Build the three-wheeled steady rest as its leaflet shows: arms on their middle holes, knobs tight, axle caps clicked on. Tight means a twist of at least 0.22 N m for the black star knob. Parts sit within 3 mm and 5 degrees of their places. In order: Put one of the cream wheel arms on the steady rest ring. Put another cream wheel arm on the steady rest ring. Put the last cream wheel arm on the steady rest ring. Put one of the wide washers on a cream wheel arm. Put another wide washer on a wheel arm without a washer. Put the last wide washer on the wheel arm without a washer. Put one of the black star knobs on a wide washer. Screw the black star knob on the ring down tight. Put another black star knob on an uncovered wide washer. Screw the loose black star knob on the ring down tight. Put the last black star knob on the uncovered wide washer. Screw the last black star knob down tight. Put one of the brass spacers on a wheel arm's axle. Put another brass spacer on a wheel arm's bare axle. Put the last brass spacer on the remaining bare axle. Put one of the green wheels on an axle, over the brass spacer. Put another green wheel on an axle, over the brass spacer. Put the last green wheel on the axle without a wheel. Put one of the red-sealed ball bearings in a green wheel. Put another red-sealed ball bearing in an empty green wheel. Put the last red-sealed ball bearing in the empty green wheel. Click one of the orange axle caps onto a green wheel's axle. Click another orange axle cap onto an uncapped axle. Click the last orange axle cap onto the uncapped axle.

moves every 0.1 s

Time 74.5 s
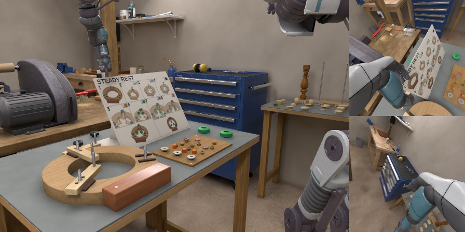C514 R633452628500600500496500600119t521486652i530630654m506630655e736448606 L436515502525591466527460412049t522477653i534407655m509407655e510389521

L499496527495482502500
L500497527495482502500
L499498527495482502500
L500499527495481502500e515507536
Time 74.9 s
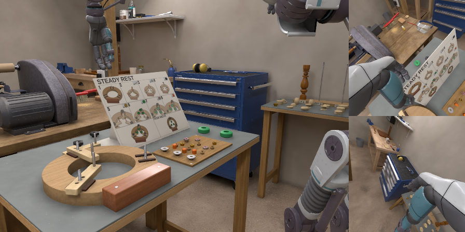C514 R633452628500600500496500600119t521486652i530630654m506630655e736448606 L436513514532589467550455426049t522477653i534407655m509407655e516390534

L501500528496482502500e516510539
L501502528496483502500e515511536
L501503527496485501500e513505524
L504507525497489501500e509499510
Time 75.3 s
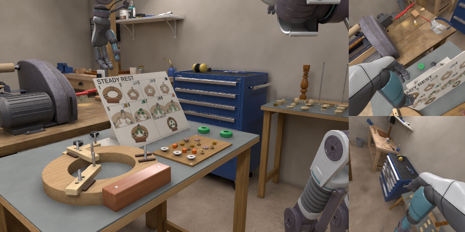C514 R633452628500600500496500600119t521486652i530630654m506630655e736448606 L437514525538588470567452443049t522477653i534407655m509407655e522394548

L506512521e505496501
L506514514e502497499
L505512506500500500500e499499498
L504509501
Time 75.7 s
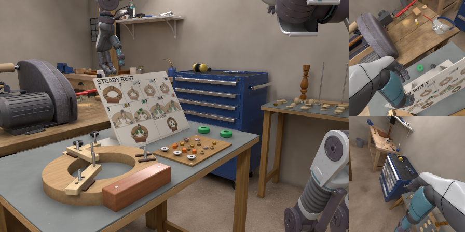C514 R633451628500600500496500600119t521486652i530630654m506630655e736448606 L439520530538587470568451446049t522477653i534407655m509407655e523393549

L503506500
L501502500
hold
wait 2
L500501500
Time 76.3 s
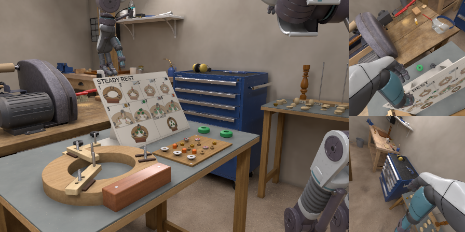C514 R633452628500600500496500600119t521486652i530630654m506630655e736448606 L440521530538588470568452445049t522477653i534407655m509407655e522393548

hold
hold
hold
L502506497
L504512494t500497500i500502500m500502500
